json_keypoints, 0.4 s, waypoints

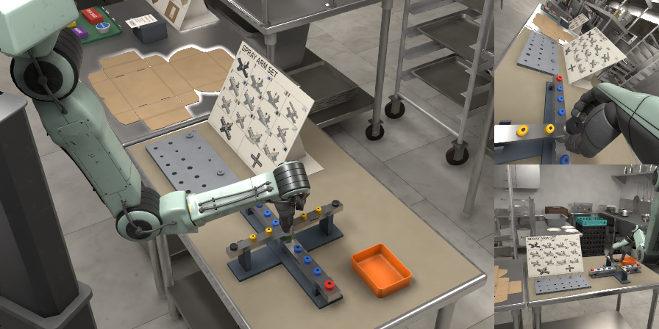R 445 -297 119, 1 -2 -100, 90 43 0, 41, tips 19 26 148, 31 86 150, 8 87 150, -13 48 80. Base. Camera -636 -864 1265, 66 42 -62, 50 -86 -4
{"arm": {"points": [443.7, -294.8, 238.7, 417.2, -310.0, 118.7, 472.2, -283.6, 118.8], "thumb": [19.4, 26.4, 148.3], "index": [31.0, 86.3, 150.5], "middle": [7.8, 86.6, 149.8], "ring": [-13.4, 48.1, 79.5]}, "base": [0.0, 0.0, 0.000]}

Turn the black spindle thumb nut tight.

{"arm": {"points": [444.9, -295.7, 239.9, 431.8, -315.7, 119.9, 459.1, -276.5, 119.9], "thumb": [19.4, 33.4, 148.4], "index": [31.0, 76.6, 150.2], "middle": [7.7, 78.4, 149.8], "ring": [-13.3, 48.1, 79.6]}, "base": [0.0, 0.1, 0.000]}
